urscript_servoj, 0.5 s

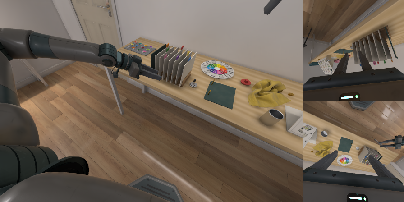R joints 123 41 -75 98 -68 104 -116, 556 -198 434, 27 18 -94, -3 98 18, 128. L joints 109 61 -119 123 74 -19 19, 619 162 133, 50 -67 -55, 80 59 0, 41. Torso joints 588. Base. Head 19 49. Camera 129 26 510, 62 21 -76, 32 -95 0
servoj([2.1417, 0.7208, -1.3098, 1.7024, -1.1853, 1.8145, -2.0203]) # right
rq_move(0) # right
servoj([1.9097, 1.0596, -2.0820, 2.1510, 1.2962, -0.3340, 0.3398]) # left
rq_move(173) # left
set_torso([0.588])
set_base([0.000, 0.000, 0.0000])
set_head([0.3291, 0.8544])

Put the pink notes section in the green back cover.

servoj([2.1432, 0.7212, -1.3091, 1.7047, -1.1840, 1.8158, -2.0179]) # right
servoj([1.4015, 0.9354, -1.6996, 1.9970, 0.8927, -0.1205, 0.3199]) # left
rq_move(205) # left
set_base([0.000, 0.000, 0.0005])
